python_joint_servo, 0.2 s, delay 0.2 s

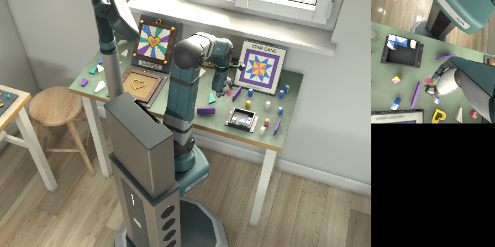R joints -23 7 121 52 -153, 445 133 862, 60 -4 -80, -79 6 -60, 1, tips 19 34 124, 18 59 109, 5 40 64. Torso joints 468. Base. Camera -520 -737 2108, 42 51 -75, 76 -64 0
arm.servo_j([-0.402, 0.124, 2.104, 0.911, -2.666])
arm.gripper.move(0.001)
arm.move_thumb(0.019, 0.034, 0.124)
arm.move_index(0.018, 0.059, 0.109)
arm.move_middle(0.005, 0.040, 0.064)
torso.move(0.468)
base.move(0.000, 0.000, 0.000)

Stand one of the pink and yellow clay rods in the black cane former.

arm.servo_j([-0.276, 0.048, 2.193, 0.895, -2.029])
arm.gripper.move(0.000)
arm.move_thumb(0.019, 0.038, 0.122)
arm.move_index(0.018, 0.057, 0.108)
